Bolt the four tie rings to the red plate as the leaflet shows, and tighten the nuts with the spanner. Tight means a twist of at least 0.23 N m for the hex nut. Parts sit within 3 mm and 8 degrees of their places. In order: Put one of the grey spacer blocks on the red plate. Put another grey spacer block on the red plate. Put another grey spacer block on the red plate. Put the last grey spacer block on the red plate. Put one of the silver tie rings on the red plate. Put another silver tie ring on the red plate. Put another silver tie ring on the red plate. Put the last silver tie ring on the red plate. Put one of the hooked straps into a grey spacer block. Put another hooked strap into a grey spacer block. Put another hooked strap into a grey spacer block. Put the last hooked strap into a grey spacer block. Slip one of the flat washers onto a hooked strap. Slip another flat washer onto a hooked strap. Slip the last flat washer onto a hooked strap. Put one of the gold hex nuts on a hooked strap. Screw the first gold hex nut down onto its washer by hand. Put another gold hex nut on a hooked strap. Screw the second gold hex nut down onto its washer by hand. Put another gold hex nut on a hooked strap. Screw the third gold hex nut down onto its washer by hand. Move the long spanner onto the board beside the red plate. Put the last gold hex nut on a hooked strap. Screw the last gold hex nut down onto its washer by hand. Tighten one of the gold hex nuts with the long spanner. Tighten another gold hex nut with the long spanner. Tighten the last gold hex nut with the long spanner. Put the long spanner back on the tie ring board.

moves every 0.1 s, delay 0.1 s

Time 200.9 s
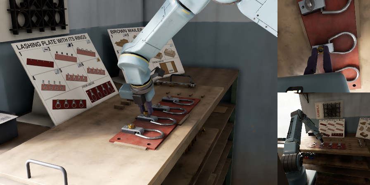C516 R505583486521591537587500452016e547487429

hold
hold
R500500500
R503500499
R505500498500499500500
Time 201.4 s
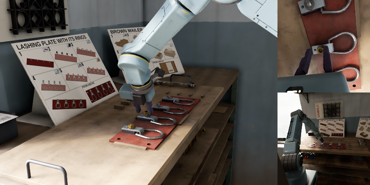C516 R506583485521591537587500452032e547487429

R504499499497491502500
R502500501492481503500
R501501503488473503500
R500502504486468502500
R500501504486466501500
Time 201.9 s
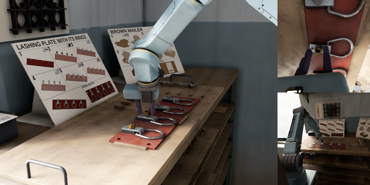C516 R507583486505596527599499487032e556480440

R499500504485466500500
R497500503485467498500
R496501503486468496500
R496501501489474496500
R497501500493483497500
